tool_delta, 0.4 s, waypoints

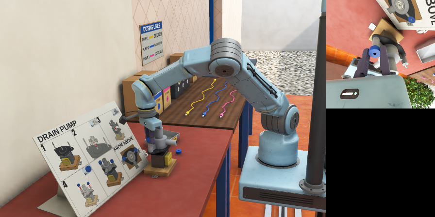R -80 490 1183, 0 100 0, -50 0 87, 24. Base. Camera 643, -2 30 95, 100 5 0

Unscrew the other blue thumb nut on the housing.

R510494498500500391476 B500500500
